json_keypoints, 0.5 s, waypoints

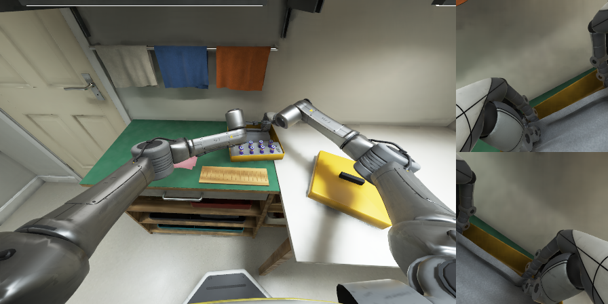R 816 -255 40, 22 10 -97, 98 -2 22, 0, tips 18 48 133, 25 61 136, 6 58 135, -11 52 132. L 816 -106 41, 23 -10 -97, -97 -1 -22, 0, tips 19 -51 130, 25 -65 135, 6 -59 133, -11 -58 131. Base. Head -4 45. Camera 138 -7 565, 70 -4 -72, -6 -100 0
{"right": {"points": [789.7, -267.0, 156.5, 806.4, -254.7, 37.9, 825.9, -255.1, 42.3], "thumb": [18.3, 48.4, 132.6], "index": [25.2, 60.8, 136.0], "middle": [6.5, 57.7, 135.5], "ring": [-11.1, 52.3, 131.6]}, "left": {"points": [789.1, -94.2, 157.5, 806.4, -106.1, 38.9, 825.9, -105.9, 43.4], "thumb": [19.1, -51.3, 129.7], "index": [24.7, -64.5, 135.4], "middle": [5.5, -59.2, 133.0], "ring": [-11.1, -58.4, 131.5]}, "base": [0.0, 0.0, 0.000], "head": [-0.064, 0.792]}

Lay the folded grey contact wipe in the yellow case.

{"right": {"points": [789.0, -267.6, 155.3, 804.5, -255.1, 36.5, 824.1, -255.4, 40.7], "thumb": [18.3, 56.4, 129.6], "index": [23.2, 50.8, 133.0], "middle": [6.2, 53.0, 133.3], "ring": [-11.1, 53.3, 131.6]}, "left": {"points": [788.4, -93.2, 155.4, 804.2, -105.8, 36.7, 823.7, -105.5, 40.9], "thumb": [20.1, -65.3, 123.7], "index": [22.7, -47.5, 129.4], "middle": [6.5, -56.2, 132.0], "ring": [-11.2, -59.2, 131.5]}}
